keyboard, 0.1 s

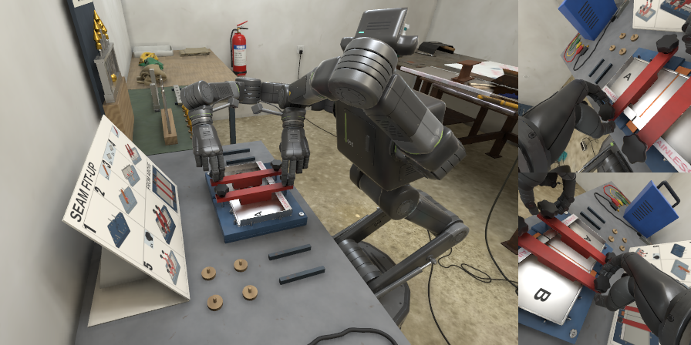R -120 456 702, 1 100 0, 34 0 -94, 38, tips 15 20 124, 24 73 125, 6 74 125, -10 40 66, -22 39 59. L 86 456 685, 0 100 0, -1 0 100, 38, tips 15 -20 124, 23 -73 126, 6 -73 125, -10 -40 66, -21 -39 59. Base. Camera 1353, 1 55 84, 100 -2 0

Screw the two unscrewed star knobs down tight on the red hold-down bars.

R> x7 thumb 0 1 0 middle 0 -2 0 L> s1 x7 thumb 0 -1 0
